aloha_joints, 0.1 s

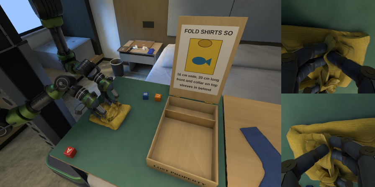R joints -44 -12 125 -40 -72 -127, 423 -9 48, 31 8 -95, -94 15 -29, 0, tips 0 -7 142, 12 9 145, -12 10 145. L joints -26 -20 132 -22 -59 -147, 428 95 47, 30 -12 -95, 96 5 29, 0, tips 0 6 142, 12 -9 145, -12 -8 145. Torso joints 568. Base. Camera 816 -364 607, -31 68 -66, 93 36 -7
[-0.455, -0.352, 2.308, -0.384, -1.023, -2.567, 0.00, 0.000, 0.006, 0.142, 0.012, -0.009, 0.145, -0.012, -0.008, 0.145, -0.776, -0.202, 2.188, -0.701, -1.253, -2.218, 0.00, 0.000, -0.007, 0.142, 0.012, 0.009, 0.145, -0.012, 0.010, 0.145, 0.568, 0.000, 0.000, 0.000]

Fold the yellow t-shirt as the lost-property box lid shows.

[-0.460, -0.352, 2.323, -0.378, -1.051, -2.572, 0.08, 0.000, 0.016, 0.145, 0.012, -0.015, 0.146, -0.012, -0.015, 0.146, -0.782, -0.198, 2.201, -0.692, -1.279, -2.228, 0.08, 0.000, -0.017, 0.145, 0.012, 0.015, 0.146, -0.012, 0.016, 0.146, 0.568, 0.000, 0.000, 0.000]
